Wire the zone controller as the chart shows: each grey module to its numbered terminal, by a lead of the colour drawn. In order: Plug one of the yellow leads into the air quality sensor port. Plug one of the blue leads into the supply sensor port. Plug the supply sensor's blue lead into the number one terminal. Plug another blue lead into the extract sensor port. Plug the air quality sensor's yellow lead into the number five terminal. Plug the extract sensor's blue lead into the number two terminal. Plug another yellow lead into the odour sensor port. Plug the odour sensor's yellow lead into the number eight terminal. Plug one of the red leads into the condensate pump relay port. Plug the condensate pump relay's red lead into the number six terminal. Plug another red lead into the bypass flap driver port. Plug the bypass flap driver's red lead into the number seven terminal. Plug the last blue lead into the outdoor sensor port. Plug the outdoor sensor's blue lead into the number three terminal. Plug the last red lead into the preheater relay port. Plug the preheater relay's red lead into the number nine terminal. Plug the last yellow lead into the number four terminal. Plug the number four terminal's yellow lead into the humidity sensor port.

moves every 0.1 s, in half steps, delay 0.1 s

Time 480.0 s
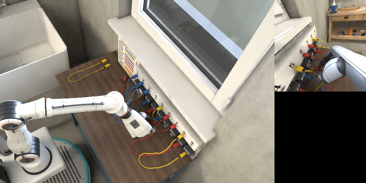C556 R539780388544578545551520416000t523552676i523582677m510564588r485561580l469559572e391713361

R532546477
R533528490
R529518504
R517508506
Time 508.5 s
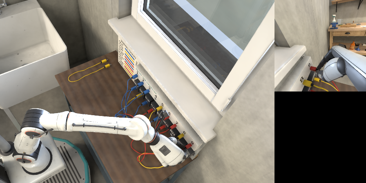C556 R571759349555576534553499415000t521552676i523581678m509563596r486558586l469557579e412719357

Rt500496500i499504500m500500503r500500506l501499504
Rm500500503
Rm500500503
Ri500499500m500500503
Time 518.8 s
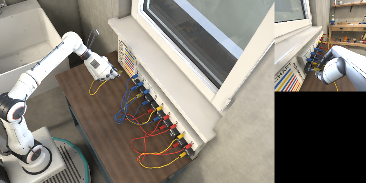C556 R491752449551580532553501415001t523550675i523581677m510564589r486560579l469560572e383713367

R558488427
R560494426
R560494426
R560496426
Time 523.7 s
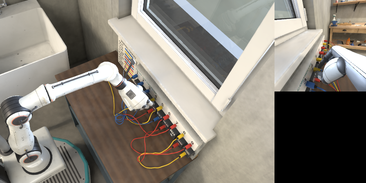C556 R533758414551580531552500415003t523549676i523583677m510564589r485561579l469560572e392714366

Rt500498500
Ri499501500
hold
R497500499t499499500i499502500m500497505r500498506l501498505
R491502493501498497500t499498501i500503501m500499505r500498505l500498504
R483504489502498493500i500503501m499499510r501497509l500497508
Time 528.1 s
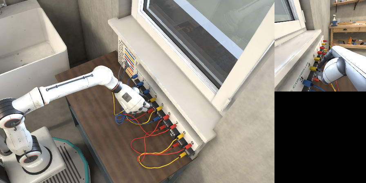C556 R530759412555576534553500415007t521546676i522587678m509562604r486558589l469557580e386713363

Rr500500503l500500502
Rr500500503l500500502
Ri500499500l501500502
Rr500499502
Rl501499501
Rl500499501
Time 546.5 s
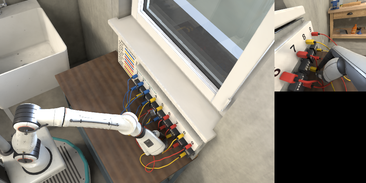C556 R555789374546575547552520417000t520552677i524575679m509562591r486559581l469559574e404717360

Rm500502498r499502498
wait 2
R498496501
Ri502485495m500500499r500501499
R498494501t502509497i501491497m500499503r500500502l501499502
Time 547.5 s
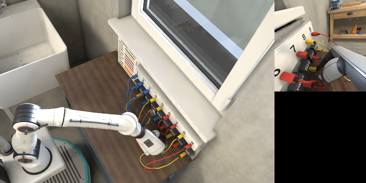C556 R555789374547575547552520417000t521549677i523578679m509562600r486558588l470556579e404716360

Rt500499500i499510500m500500503r500499504
Ri500502500m500500503r500500502l500500501
R497500499i500498500r500500501l500500501
R495504498i500497500
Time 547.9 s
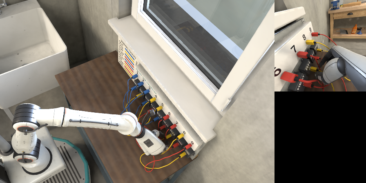C556 R555789374547575547552520417007t521547677i522588678m509562605r486557594l470555584e404716360

R493506498
R495504498
hold
hold
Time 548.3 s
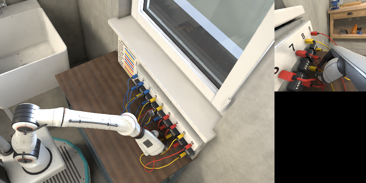C556 R554790373547575547552520417005t521547677i522586678m509562605r486557594l470555585e403716360

Rt500503500i500498500
Rt500505500i500496500
Rt500505500i500496500
Rt500505500i500495500
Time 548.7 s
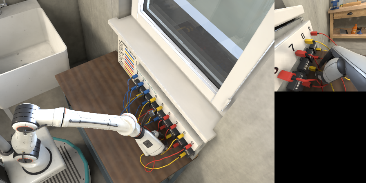C556 R554790373547575547552520417000t521551677i522583678m509562605r486557594l470555585e403716360

Rt500505500i500495500
Rt500502500i500495500
Rt501499500i501494500
Ri501494499
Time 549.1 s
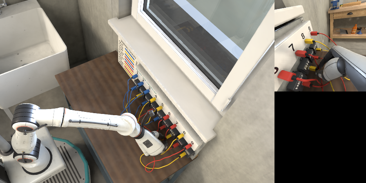C556 R554790373547575547552520417000t521552677i523578679m509562605r486557594l470555585e403716360

R501498502t500501499i501493499
R505496509t500504499i500496499
R512494515t501508498i501494498m500500499r500500499l501500499
R515496518t502512497i502490496m500499495r500500496l501501496
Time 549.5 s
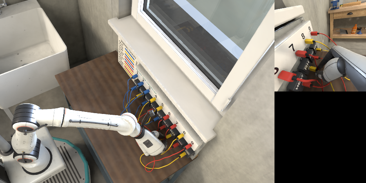C556 R555790374546575547552520417000t520552677i523576679m509562605r486557594l470555585e404717360

R515496518t503514496i503486495
R513496518i502486495m500500495r500500496l501501496
R507496512m500500495r500500496l501501496
R499492503r500501496
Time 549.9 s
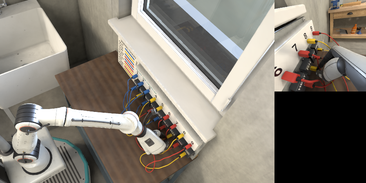C556 R556790375546575547551520417000t519555676i523577679m509562599r486557589l470556580e406717361

R493490492m500500496r500501496l500501497
R493492492m500500496r500501496l500501497
hold
Rm500501496r500501496l500501497
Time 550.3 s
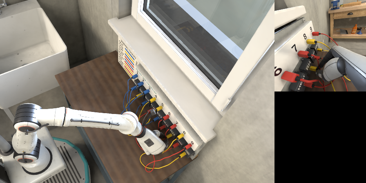C556 R556789375546575547552520417000t521555677i523577679m509562594r486558584l470558575e404717360

hold
hold
Rm500501498r499502499l500501499
Rt501510497i502488496m500501500r499501500l500501500
Rt501503498i501497498m500499506r500499503l500500503
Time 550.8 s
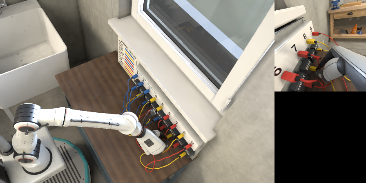C556 R556789374546575547552520417000t521555677i523577679m509564590r486560580l469559573e404717360

Rt500495500i499509500m500496509r500498509l501497509
Rt500492500i499512500m500499507r500499507l501496509
Rt500492501i499510500m500500504r500499504l500499504
Rt500496500i499503499m500500503r500500503l500500503
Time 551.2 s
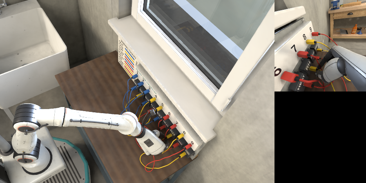C556 R555789374547575547552520417004t521548676i522586678m509561599r486558588l469556582e404717360

Rm500500503r500500503
Ri500499500m499500503r500500503
Rm499500503r500500503l501499501
Rm500500503l501499501
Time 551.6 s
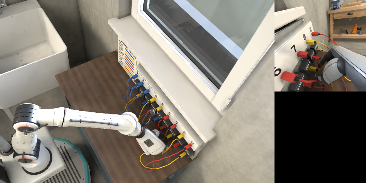C556 R555789374547575547552520417006t521546676i522587678m509561604r486557593l470556584e404717360

hold
hold
Rm500501501
hold
hold
R498496501
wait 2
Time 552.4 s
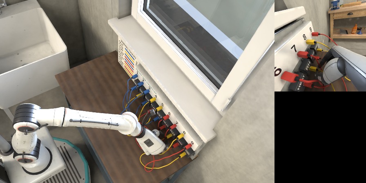C556 R555789374547575547552520417006t521546676i522586678m509562606r486557594l470555585e404717360

hold
R487480488t500495500i499505500
R476460477t500496500i499504500
R474442476t500493500i499508500
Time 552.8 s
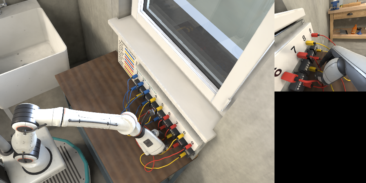C556 R553784372547574547552520417012t521543676i522589678m509562606r486557594l470555585e401716360

R477436485t500497500i499503500
R481422494497500499500t500495500i500505500
R481410501t500498500
R482408504496498500500t500496500i500505500
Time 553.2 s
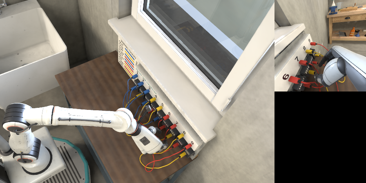C556 R548766370548575546552518417020t521538676i522595678m509562606r486557594l470555585e394714359

R481412507
R475426518497498499500t500497500
R464440530497500497500
R453462545
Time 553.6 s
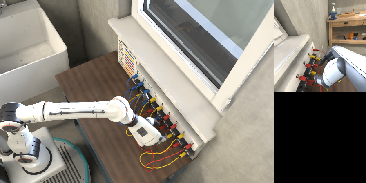C556 R543752374548575545553516416024t521535676i522598678m509562606r486557594l470555585e389713359

R445480557497500499500
R439494566497498499500
R437498571497498499500
R435500571497498499500
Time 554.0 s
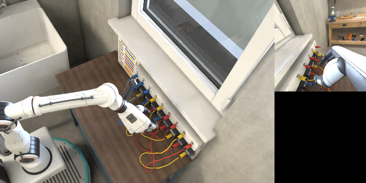C556 R530749388550575543553513416024t521535676i522598678m509562606r486557594l470555585e379712358

R435502571497498499500
R435502571
R438502573498498501500
R438502573497498499500
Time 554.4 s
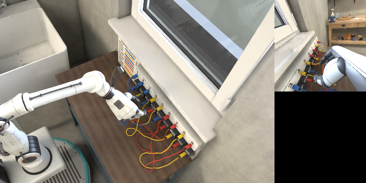C556 R517750403551575541553510416024t521535676i522598678m509562606r486557594l470555585e373713355

R436502573497498499500
R435502571498498501500
R435500571498498501500
R436502573498498501500
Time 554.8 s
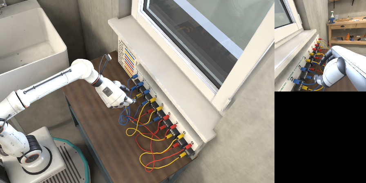C556 R503749419552575540553507416024t521535676i522598678m509562606r486557594l470555585e371713353

R438502573498498501500
R438502573498496501500
R435502571498496501500
R437506571498498501500
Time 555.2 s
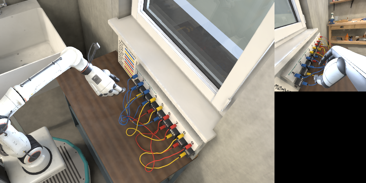C556 R490750435553576538554505416024t521535676i522598678m509562606r486557594l470555585e374713353

R442510569497498499500
R452524561
R464540552498498501500
R481560539498498501500
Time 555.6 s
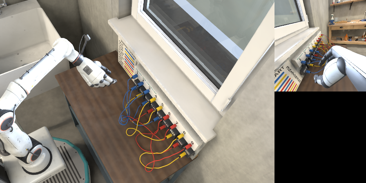C556 R479754448554576537554503416024t521535676i522598678m509562606r486557594l470555585e378712359

R492578529497498499500
R500588522497498499500
R503584518
R502552510
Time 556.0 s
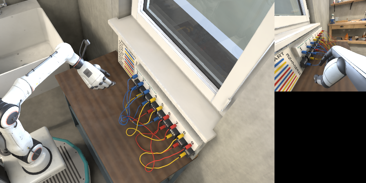C556 R479774454554576535554500416024t521535676i522598678m509562606r486557594l470555585e380713364

R498518501500500500500
R499498496
hold
hold
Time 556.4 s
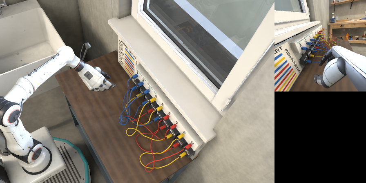C556 R479775454554576535554500416024t521535676i522598678m509562606r486557594l470555585e381713365

hold
hold
hold
R501500497
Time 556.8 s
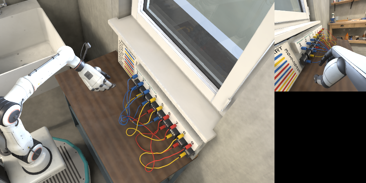C556 R479775454554576535554500416024t521535676i522598678m509562606r486557594l470555585e381713365

hold
hold
hold
hold
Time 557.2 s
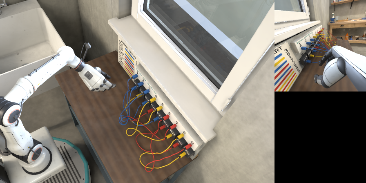C556 R479775454554576535554500416024t521535676i522598678m509562606r486557594l470555585e381713365

done
